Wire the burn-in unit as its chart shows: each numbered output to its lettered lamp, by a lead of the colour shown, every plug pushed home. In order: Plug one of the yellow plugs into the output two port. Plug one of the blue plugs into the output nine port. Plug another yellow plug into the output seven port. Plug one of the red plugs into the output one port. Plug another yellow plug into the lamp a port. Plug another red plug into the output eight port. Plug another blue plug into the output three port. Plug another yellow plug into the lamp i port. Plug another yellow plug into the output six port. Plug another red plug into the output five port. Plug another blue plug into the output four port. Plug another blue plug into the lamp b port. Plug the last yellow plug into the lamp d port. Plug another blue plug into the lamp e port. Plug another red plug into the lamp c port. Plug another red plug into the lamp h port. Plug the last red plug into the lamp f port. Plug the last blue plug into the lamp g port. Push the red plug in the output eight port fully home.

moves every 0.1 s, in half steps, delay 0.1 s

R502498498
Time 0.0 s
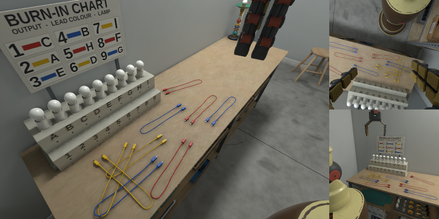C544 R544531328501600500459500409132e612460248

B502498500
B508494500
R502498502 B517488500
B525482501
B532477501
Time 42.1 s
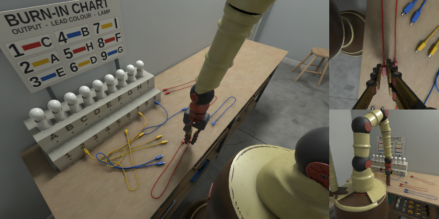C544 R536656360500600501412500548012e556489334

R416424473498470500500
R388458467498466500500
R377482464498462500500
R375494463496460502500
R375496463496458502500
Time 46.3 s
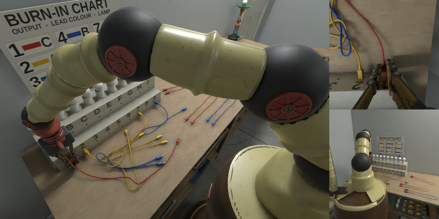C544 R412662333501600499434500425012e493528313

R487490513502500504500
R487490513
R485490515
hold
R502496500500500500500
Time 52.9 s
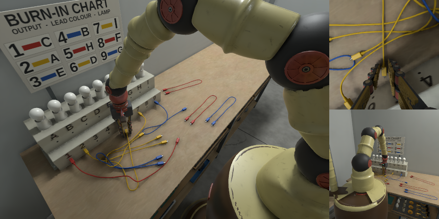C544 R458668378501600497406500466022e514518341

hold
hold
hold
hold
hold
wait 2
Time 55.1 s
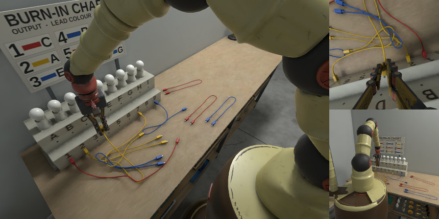C544 R437640357502600501419502441012e513504323

R407498408500476504500
R403506432500480504500
R403512460500484504500
R422516494500490504500
R451514516
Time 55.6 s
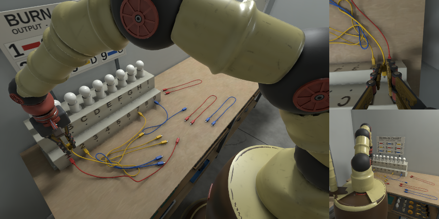C544 R411641337500600502432501426012e499515313

R480506520
R497498510
hold
hold
hold
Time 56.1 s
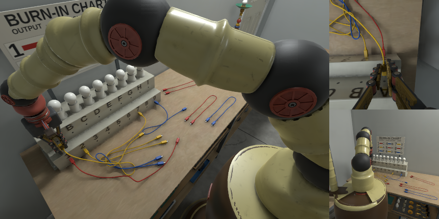C544 R404643339498600502434500425012e496521314

hold
R504498504
R503496506
hold
hold
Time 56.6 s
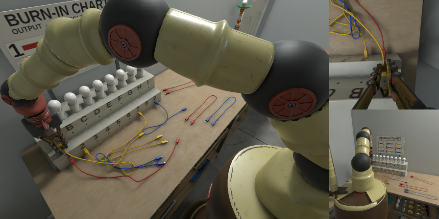C544 R404644340498600502434500425012e495522315

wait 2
R500494500
R498490502
R498490504
R500494506500500502500
R498496506
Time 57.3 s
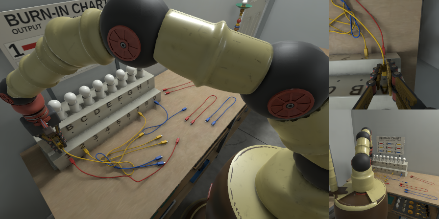C544 R403643340498600502434500425012e495522315

R495496508
R493494507502500502500
R491496509
R491494509
R489494513502500504500
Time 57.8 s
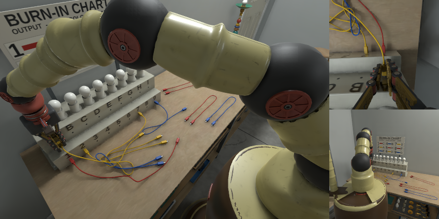C544 R402643341498600502434500425012e495523315

R487494515
R485494515
hold
R489494511
R489494511504500504500
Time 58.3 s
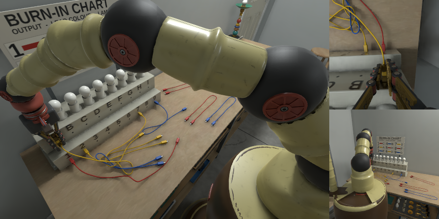C544 R401643342498600502434500425012e494525316

hold
hold
R498496504502500502500
R506498497500500502500
hold
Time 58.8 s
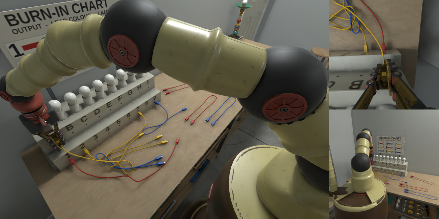C544 R401643342498600502434500425012e493525316

R508498497
hold
hold
R506498499498500498513
hold
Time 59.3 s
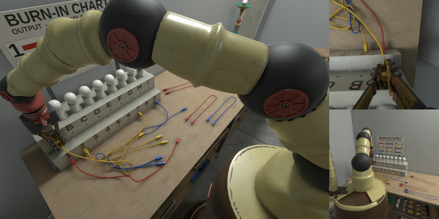C544 R401643342497600503434500425012e495523316

hold
hold
hold
hold
R504490498
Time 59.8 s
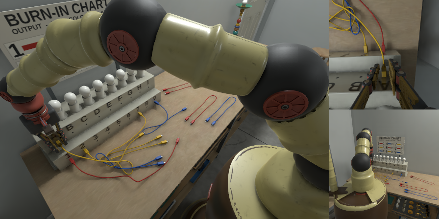C544 R402643342498600502434500425025e494524316

R508476497
R516458499
R527446508
R552450524500494500519
R585466543500484500500
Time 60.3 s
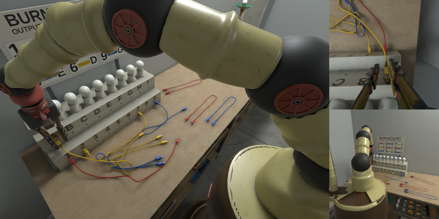C544 R405635342497600502435500424025e498518315

R608484555500476500500
R617494560500470498500
R619500560500466498500
R619504560500464498500
R621504560500462498500
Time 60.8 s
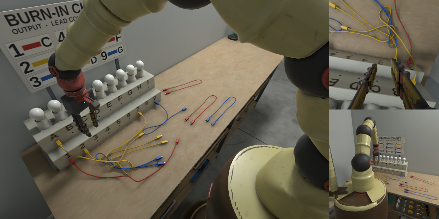C544 R434633357497600501456499410042e514502321

R621502560500460496500
R621500560500458496500
R619500560502456498500
R619502560502456498500
R619502560502454496500
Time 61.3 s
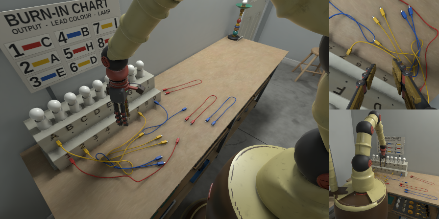C544 R466634372497600500493500400044e530493328

R619504560500454496500
R619502562500454498500
R621502560502456498500
R621502560502456496500
R619502560502456496500
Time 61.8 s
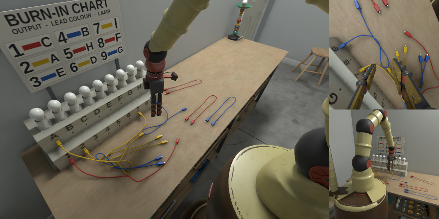C544 R497635388498600499533500406044e546488335

R617502560502458496500
R619504560502460496500
R620508558502462496500
R608528553502466498500
R589558544502470498500
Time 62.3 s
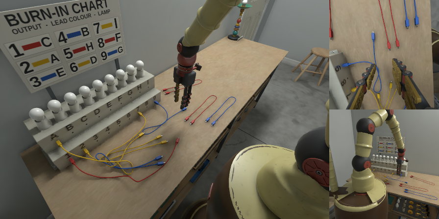C544 R528637404499600499566500424044e560487343

R558578531502476498500
R527578514504482496500
R508554505504488498500
R500522498
hold
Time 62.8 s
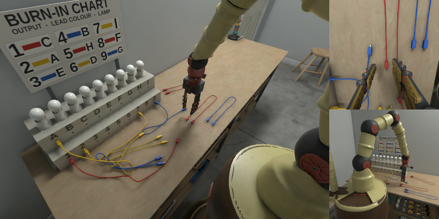C544 R539654409499600499578500437044e562497355

hold
hold
hold
R498498498
R498498496
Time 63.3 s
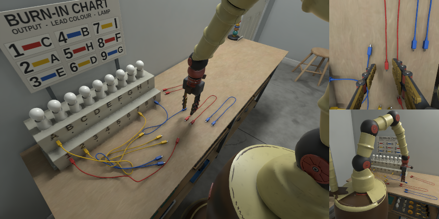C544 R539655409500600500578500437044e562497355

hold
R500496496
hold
hold
R503514492500500500475
R503532488500502500500
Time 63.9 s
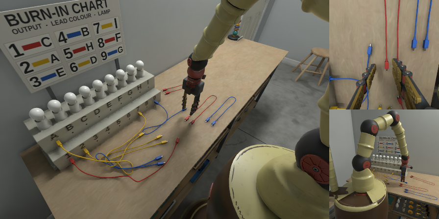C544 R538655409500600500578500437044e562497355

R503548486
R501550490500504500500
R503546492
R502532496
R502514498502500500500
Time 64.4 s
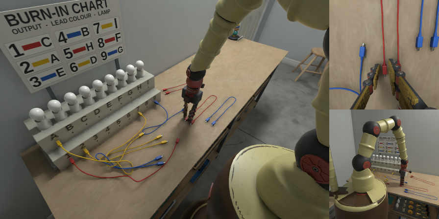C544 R539668407500600499576500435019e559505360

hold
R500502498500500500481
hold
hold
hold
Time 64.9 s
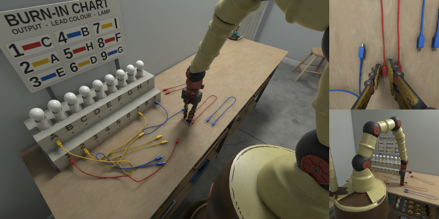C544 R539668407500600499576499435017e559506361

hold
hold
hold
hold
hold
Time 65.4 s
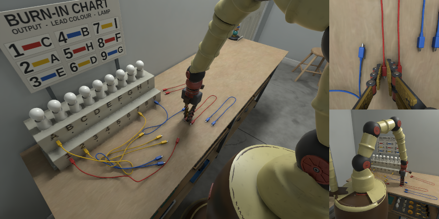C544 R539668407500600499576499435012e559506361

hold
R502474496
R500446496502504500500
R492410497502524500500
R480392498500550500500
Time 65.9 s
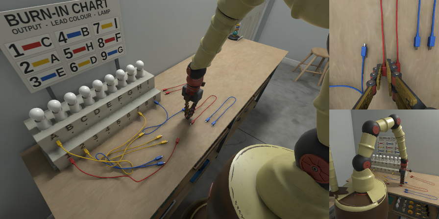C544 R539662406500600500574500433012e560502358

R452402504498568500500
R423428506498578500500
R405460508498584500500
R401480512498584502500
R401494510498584502500
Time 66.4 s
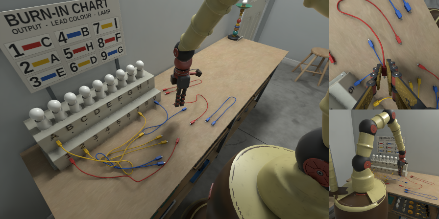C544 R521643408501600500517500401012e556493349

R401498510500584502500
R397512509500584502500
R397528513500580502500
R414558515500564502500
R439578515502546502500
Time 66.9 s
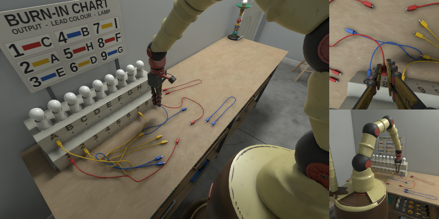C544 R495648412502600499446500416012e541502353

R467574509502524502500
R485552507
R498524502
R502506498
hold
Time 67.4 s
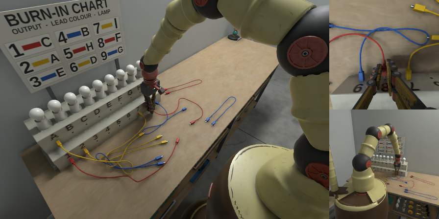C544 R488662415501600499434500425012e533515359

hold
hold
hold
hold
R502496496
hold
